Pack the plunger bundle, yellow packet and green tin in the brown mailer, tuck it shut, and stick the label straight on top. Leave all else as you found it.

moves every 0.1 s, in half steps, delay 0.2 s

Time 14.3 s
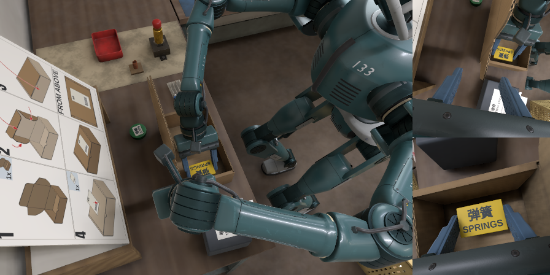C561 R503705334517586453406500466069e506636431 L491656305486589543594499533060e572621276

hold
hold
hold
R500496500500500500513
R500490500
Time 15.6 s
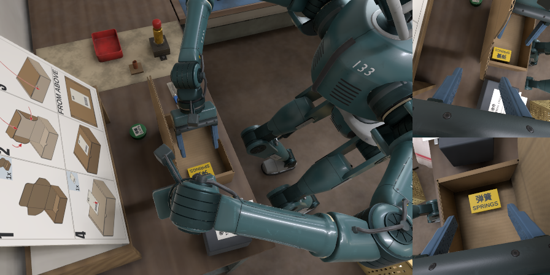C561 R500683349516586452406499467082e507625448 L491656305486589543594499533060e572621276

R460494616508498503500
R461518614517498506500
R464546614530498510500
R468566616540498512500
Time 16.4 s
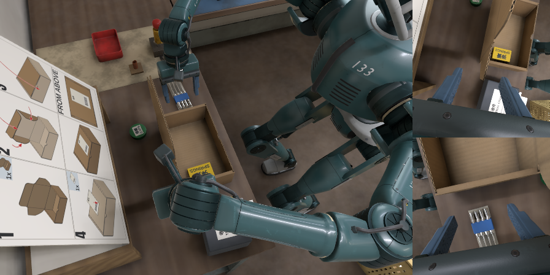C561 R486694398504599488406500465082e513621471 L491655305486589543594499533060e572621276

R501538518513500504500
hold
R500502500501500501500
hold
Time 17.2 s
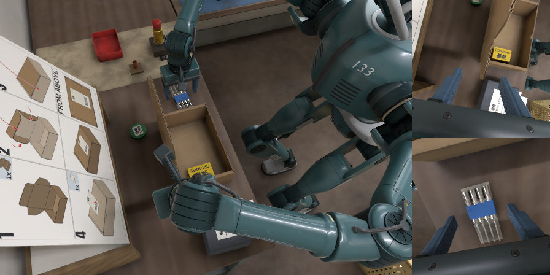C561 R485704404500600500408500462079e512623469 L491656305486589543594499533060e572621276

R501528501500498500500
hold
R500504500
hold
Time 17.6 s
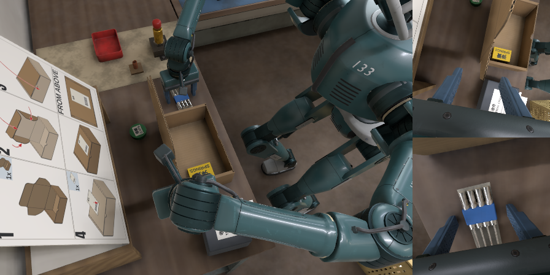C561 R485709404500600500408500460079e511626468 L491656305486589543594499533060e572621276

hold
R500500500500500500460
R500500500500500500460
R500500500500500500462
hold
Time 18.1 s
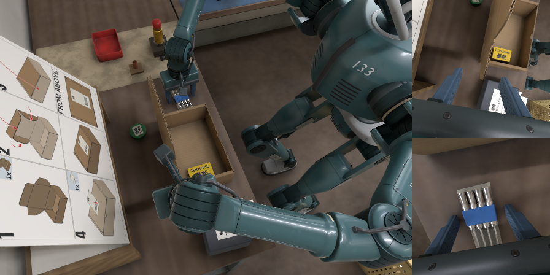C561 R485709404500600500408500460065e511626468 L491656305486589543594499533060e572621276

hold
hold
hold
hold
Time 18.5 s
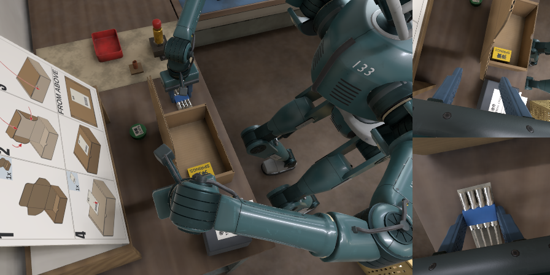C561 R485709404500600500408500460048e511626468 L491656305486589543594499533060e572621276

R501454490
R504408476
R507394459500502500500e504450479
R512408443501504499500e499452459
R520430424503504500500e493462439
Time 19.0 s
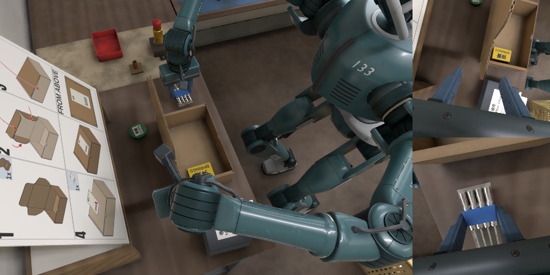C561 R486694399500600500408500461048e512619467 L491655305486589543594499533060e572621276

R529450410e491470422
R535470401501504501500
R535486398501506501500
R535504396501506501500
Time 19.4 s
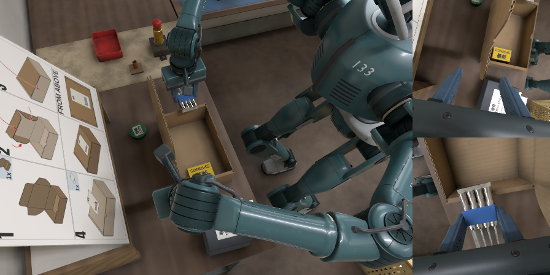C561 R491682381499600502407500464048e510612451 L491656305486589543594499533060e572621276

R533520397500506500500
R529542412497506500500
R522562436496506499500
R511586469496504499500e495542466
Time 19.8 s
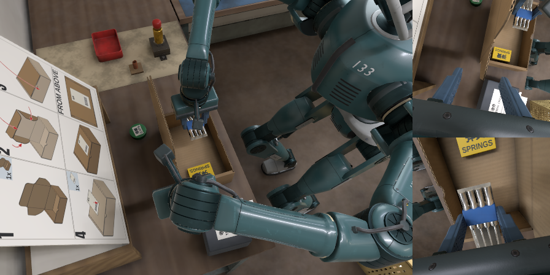C561 R498686359499600503405500468048e510615430 L491656305486589543594499533060e572621276

R504600493e493544484
R500582503497500500500
R499550501
R499522501
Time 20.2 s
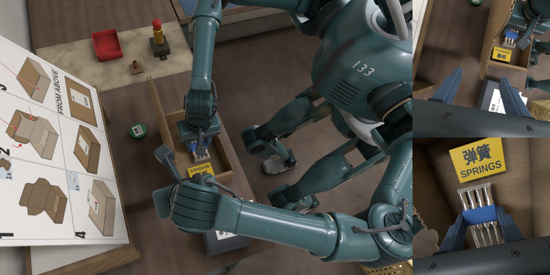C561 R500705355500600500405501470048e508624425 L491656305486589543594499533060e572621276

hold
hold
hold
hold
R500496500500500500513
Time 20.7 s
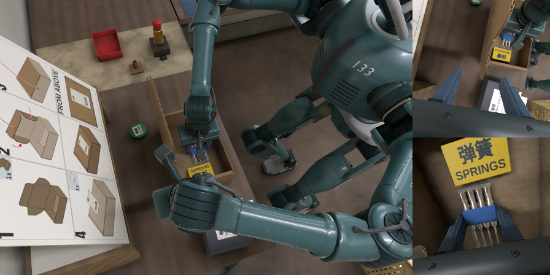C561 R500708356500600500405500470048e508626425 L491656305486589543594499533060e572621276

R500490500
R500482500
R497472503497500500500
R487446518489500497500
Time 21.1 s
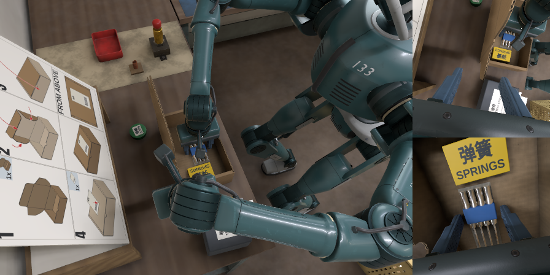C561 R500706356500600500405500470061e508625425 L491656305486589543594499533060e572621276

R477422539480498494500
R467424563470500490500
R460440582466502488500
R461458597466508488500e519512650
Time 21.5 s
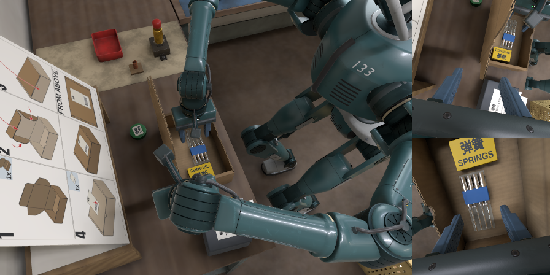C561 R494690366505598482405500470061e507620443 L491656305486589543594499533060e572621276

R464472600468512490500e532520643
R457490587465512490500e535538620
R444510572459512490500
R426530545453512490500
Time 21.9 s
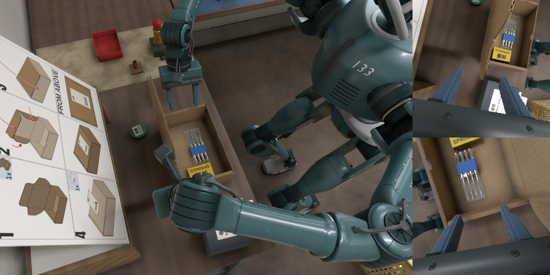C561 R487685384509591460403500476061e513625473 L491655305486589543594500533060e572621276

R411542521451512490500
R402542492452512491500
R403532467455512494500
R411522444462512496500
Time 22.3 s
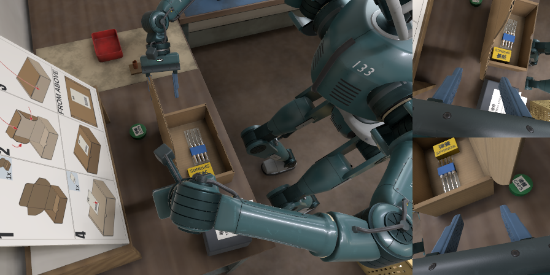C561 R468692389511570429401500485061e515641479 L491655305486589543594500533060e572621276

R425520433472510497500
R457526433483506500500
R485532442493504501500
R499522465
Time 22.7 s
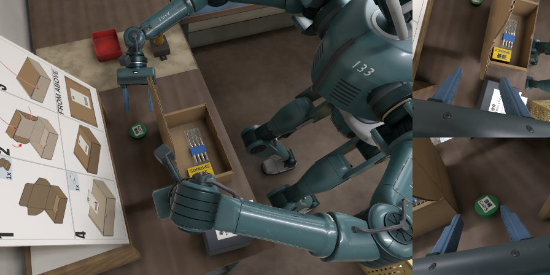C561 R453697377507552415400500492061e510653464 L491656305486589543594499533060e572621276

R500506486500500500500
R500500497
hold
hold
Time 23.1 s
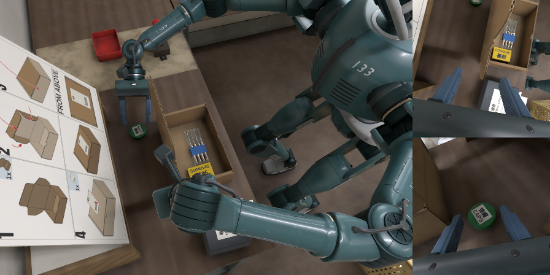C561 R452700372507551414400500492061e510655460 L491655305486589543594499533060e572621276

hold
R503502492500500500521
R503508483
R504516479
R502520482
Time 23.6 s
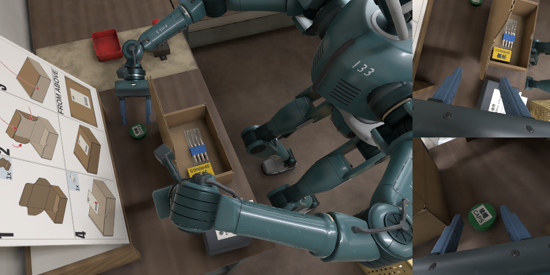C561 R453700371507551414400500492068e510656459 L491656305486589543594499533060e572621276

R501524487
R503522489
R500514494
hold
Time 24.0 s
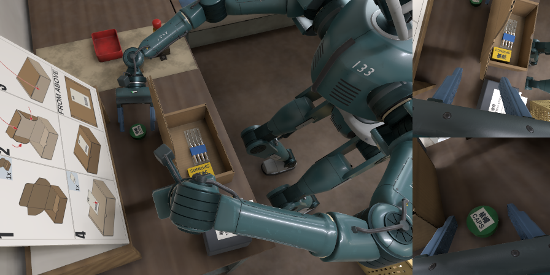C561 R453705367507551414400500492082e510658455 L491656305486589543594499533060e572621276

hold
hold
R500500500500500500460
R500500500500500500460
R500500500500500500460
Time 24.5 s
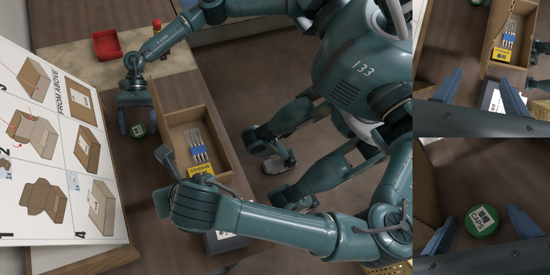C561 R453706367507551414400500492076e510659455 L491656305486589543594499533060e572621276

hold
hold
hold
hold
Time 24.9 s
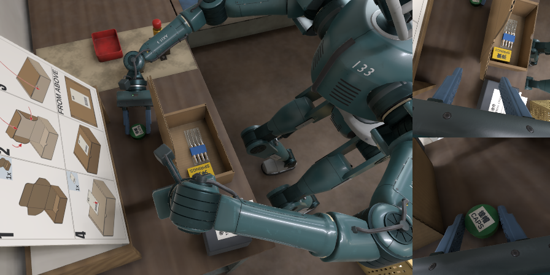C561 R453706367507551414400500492050e510659455 L491656305486589543594499533060e572621276

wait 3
R508474534506510500500e503462557
R518452569513520499500e515436606
R529456589517532497500e530428622
R541478587521538496500
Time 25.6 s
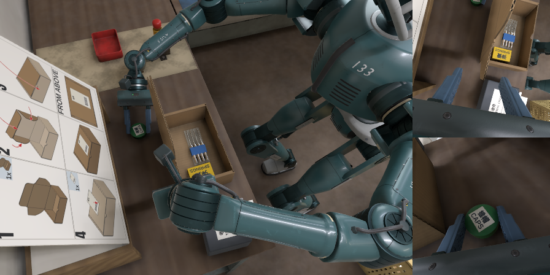C561 R454703372502554416400500498050e511652466 L491656305486589543594499533060e572621276

R549482578521540496500
R556472565520538497500
R565460546514532497500
R575444519510526496500
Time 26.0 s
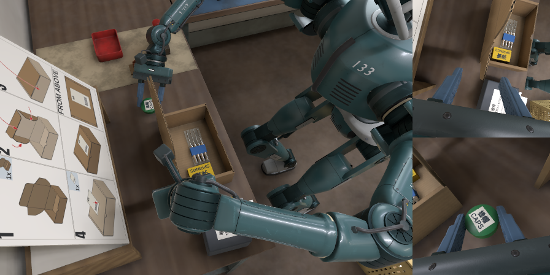C561 R463697390481566428403500526050e520634486 L491656305486589543594499533060e572621276

R581436493507522496500e528436517
R578434474504522496500e518470513
R564444454507526493500e489496483
R540460430513536490500
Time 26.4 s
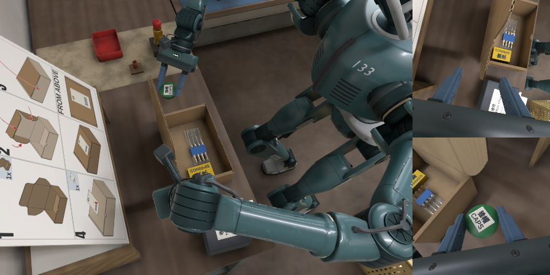C561 R480685393469571437410500544050e526621492 L491656305486589543594499533060e572621276

R520482410514546489500
R503504401514554486500
R491526400513560485500
R479548405511564486500e460498323
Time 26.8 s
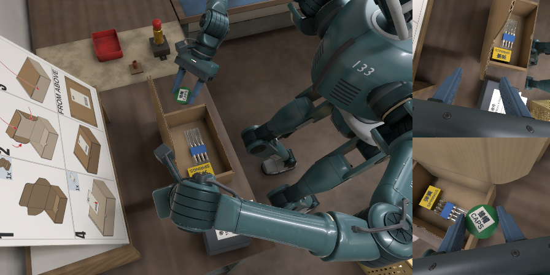C561 R488679377458579455427501568050e514615469 L491656305486589543594499533060e572621276

R479568422507556487500e477520351
R486588452504536493500e485544400
R493588479501518496500e490548442
R496564496
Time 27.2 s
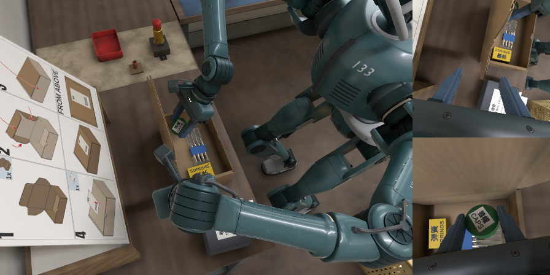C561 R484690358453586480461500592050e508619438 L491656305486589543594499533060e572621276

R497542500500502500500
R499534501
R501526501
R501512501
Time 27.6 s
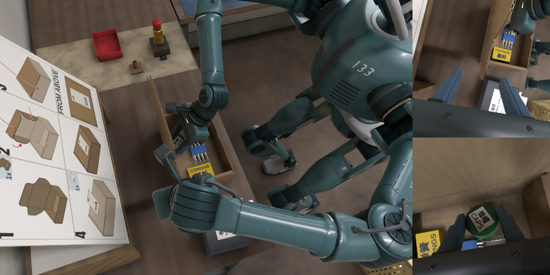C561 R483704356453586483466500594050e507625434 L491656305486589543594499533060e572621276

hold
R499510501500500497500
hold
R499508501
